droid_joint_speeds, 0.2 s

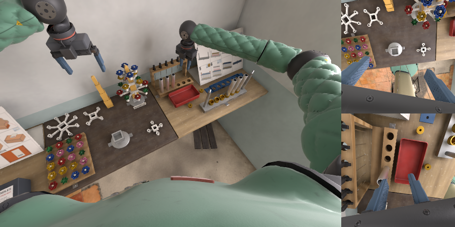R joints 67 39 -77 94 71 -89 99, 821 -174 240, 0 0 -100, -72 -69 0, 40. L joints 74 60 -68 130 -91 101 -111, 588 253 463, 0 0 -100, 0 -100 0, 110. Torso joints 946. Base. Camera 135 -6 839, 52 -6 -85, -12 -99 0

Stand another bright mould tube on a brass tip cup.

[-0.01, -0.38, -0.06, -0.31, -0.10, 0.04, 0.08, 0.64, 0.00, 0.00, 0.00, 0.00, 0.00, 0.00, 0.00, 0.00, -0.001, 0.000, 0.000, 0.00]
